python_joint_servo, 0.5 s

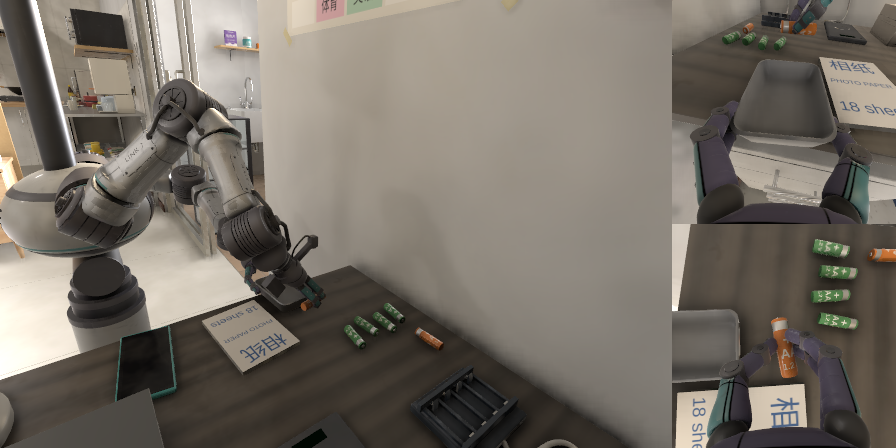R joints 141 15 -61 110 -94 54 141, 291 -439 58, 58 -1 -81, 12 -99 9, 7, tips 0 -10 96, 8 6 97, -8 10 97. L joints 84 -23 70 66 5 8 0, 283 -301 17, 14 -94 -32, -99 -15 0, 67, tips 0 39 97, 8 -40 97, -8 -37 97. Torso joints 91. Camera 29 -843 381, 56 74 -37, 81 -59 4
right.servo_j([2.465, 0.263, -1.066, 1.923, -1.642, 0.942, 2.465])
right.gripper.move(0.007)
right.move_thumb(0.000, -0.010, 0.096)
right.move_index(0.008, 0.006, 0.097)
right.move_middle(-0.008, 0.010, 0.097)
left.servo_j([1.472, -0.397, 1.216, 1.152, 0.095, 0.133, -0.007])
left.gripper.move(0.067)
left.move_thumb(0.000, 0.039, 0.097)
left.move_index(0.008, -0.040, 0.097)
left.move_middle(-0.008, -0.037, 0.097)
torso.move(0.091)

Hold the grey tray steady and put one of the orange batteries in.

right.servo_j([2.541, 0.020, -0.922, 2.256, -1.435, 0.853, 2.432])
right.gripper.move(0.000)
right.move_thumb(0.000, -0.001, 0.093)
right.move_index(0.008, 0.000, 0.095)
right.move_middle(-0.008, 0.003, 0.095)
left.servo_j([1.469, -0.396, 1.216, 1.151, 0.094, 0.132, -0.008])
left.gripper.move(0.052)
left.move_thumb(0.000, 0.030, 0.098)
left.move_index(0.008, -0.030, 0.098)
left.move_middle(-0.008, -0.028, 0.098)
